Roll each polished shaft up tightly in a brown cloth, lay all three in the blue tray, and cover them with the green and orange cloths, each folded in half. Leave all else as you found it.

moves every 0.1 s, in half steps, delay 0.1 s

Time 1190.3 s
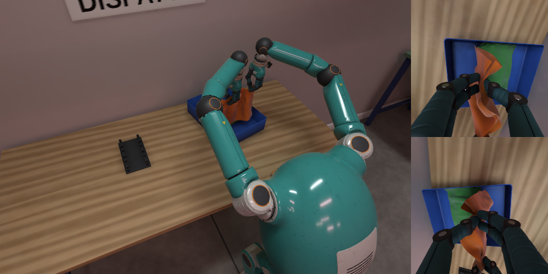C547 R561684510492599513555515418000t500491645i512504646m488504646e634647480 L533690490492599513444484582000t500511645i512493647m488495647e506641415

R507516501 L492516493
R506516502 L494516495
R503516503 L495514496
R503514500 L495514496e495498496
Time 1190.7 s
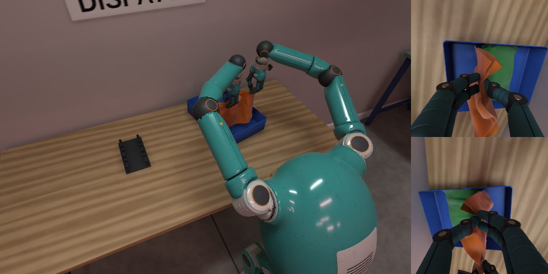C547 R562688510492599513555515418000t500491645i512504646m488504646e636649481 L531694489492599513444485582000t500511645i512493647m488495647e503642414

R503514500 L495514496
R504512501 L495512496
R503510503 L495512496
R502512501 L495512496
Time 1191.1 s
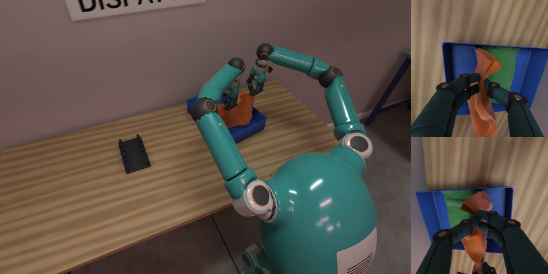C547 R563690510492599513555515418000t500491645i512504646m488504646e637651482 L530697488492599513444485582000t500511645i512493647m488495647e502642413

R500512500 L497510497
R500508500 L497508497
R500506500 L498506499
R501504498 L498506499
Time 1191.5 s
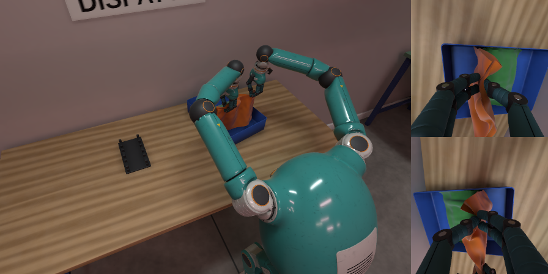C547 R563692510492599513555515418000t500491645i512504646m488504646e637652482 L530698488492599513444485582000t500511645i512493647m488495647e501642413

R503504500e504494498
R502502501
L500500500
hold
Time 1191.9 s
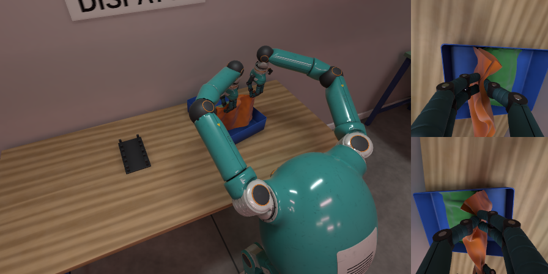C547 R563693511492599513555515418000t500491645i512504646m488504646e638651482 L530699487492599513444485582000t500511645i512493647m488495647e501642413

hold
hold
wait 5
R500504500 L500504500
R500510500 L500510500
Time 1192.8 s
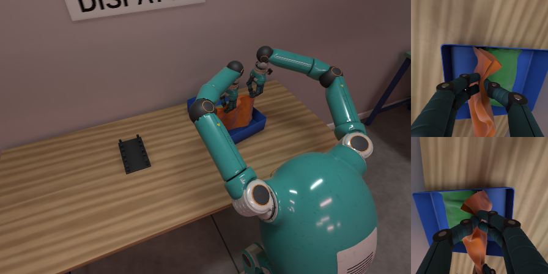C547 R563693511492599513555515418000t500491645i512504646m488504646e638651482 L530699487492599513444485582000t500511645i512493647m488495647e501642413

R500514500 L498514499
R500514500 L497512500
R502512501 L499512502
R500512503 L499514502
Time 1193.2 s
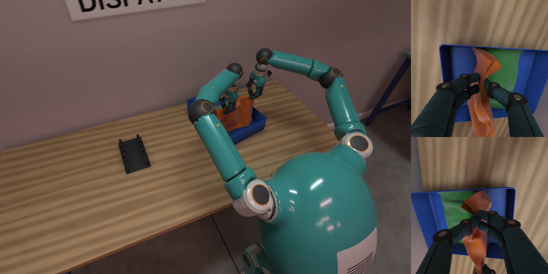C547 R563696511492599513555515418000t500491645i512504646m488504646e638652483 L529702487492599513444485582000t500511645i512493647m488495647e500643413

R500512503 L499514502
R499512502 L497512500
R496510505502500501500 L496508502
R493508508 L495508506502500501500
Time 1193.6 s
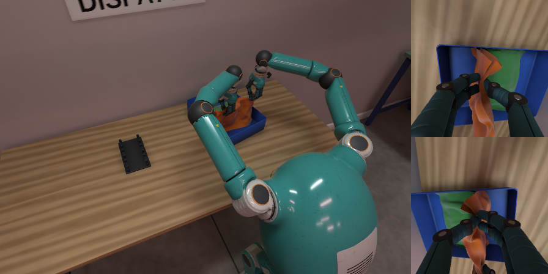C547 R563698511492599513555515418000t500491645i512504646m488504646e638654483 L529704488492599513444485582000t500511645i512493647m488495647e499645413

R492508512502500501500 L492508509
R490508515503500503500 L489506512502500501500
R488508516 L488504516503500503500
R490506518502500501500 L490506515
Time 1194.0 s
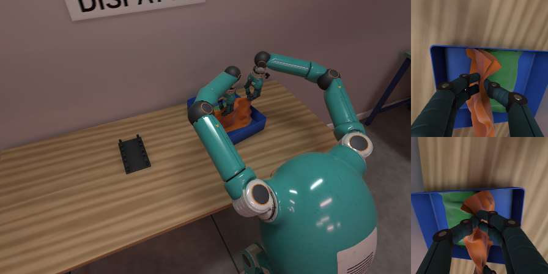C547 R561700514491599514555517418000t500491645i512504646m488504646e637655483 L527706490491599514445483582000t500511645i512493647m488495647e500646414

R488506519503500503500 L488508514503500503500
R488508516 L488508514
R488508516503500503500 L488508514503500503500
R488508516 L488508514
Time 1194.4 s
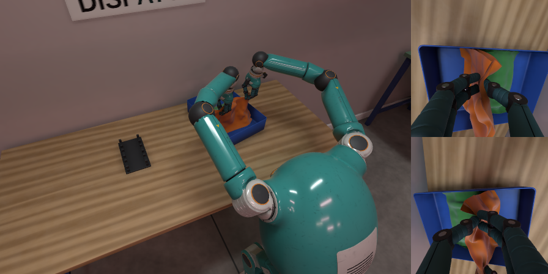C547 R558702518489598516555519419000t500491645i512504646m488504646e634656484 L524708493489598516445480581000t500511645i512493646m488495647e500647415

R488510516504500501500 L488508514504500501500
R488512516504500501500 L489508512
R490512518503500503500 L489510512503500503500
R490512518503500503500 L489512512503500503500
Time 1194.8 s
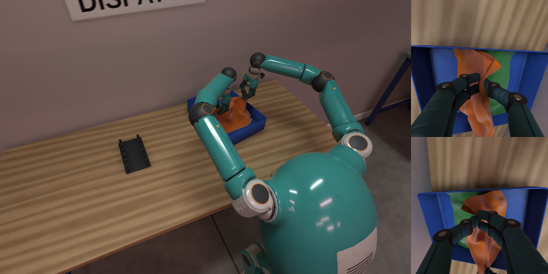C547 R556704522488598518554522419000t500491645i512504646m488504646e632658484 L522709496488598518445478581000t500511645i512493646m488495647e500649416

R488514516503500503500 L489512512503500503500
R488516514503500503500 L488512511
R490516515503500503500 L489514512503500503500
R490514518e489502498 L489514512
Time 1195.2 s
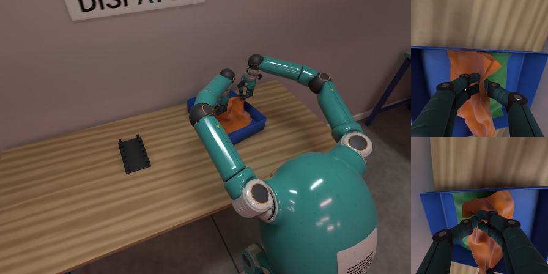C547 R554707525487597520554524419000t500491645i512504646m488504646e630660484 L519712498487597520446476581000t500511645i512493646m488495647e500650417

R488514516504498501500 L489512512504500501500
R490514515 L489512512
R491518513502500501500 L489514512502500501500
R491518516503502503500 L489514512503500503500
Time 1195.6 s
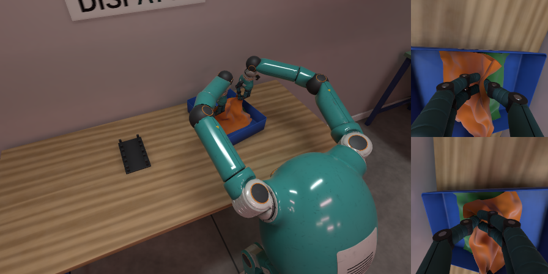C547 R551711529485597522554526420000t500491645i512504646m488504646e627662484 L517715501485596522446474580000t500511645i512493646m488495647e501653418

R490516515503500503500 L489512512
R490516515 L489512512
R490516515502500501500 L492514512503500503500
R490516515503500503500 L491512511
